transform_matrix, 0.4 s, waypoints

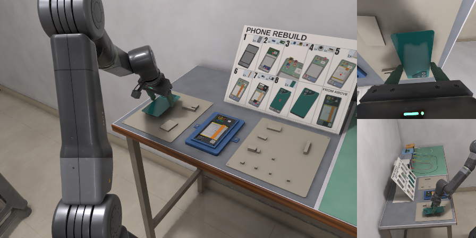R 591 217 44, 41 8 -91, -7 100 6, 75. Base. Camera -126 -405 602, 65 50 -57, 58 -82 -6
matrix: -0.910 -0.071 0.410 0.591 -0.041 0.996 0.081 0.217 -0.414 0.057 -0.909 0.044; gripper: 0.075
base: 0.000 0.000 0.000

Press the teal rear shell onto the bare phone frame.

matrix: -0.914 -0.056 0.401 0.580 -0.018 0.995 0.097 0.071 -0.405 0.082 -0.911 0.060; gripper: 0.069
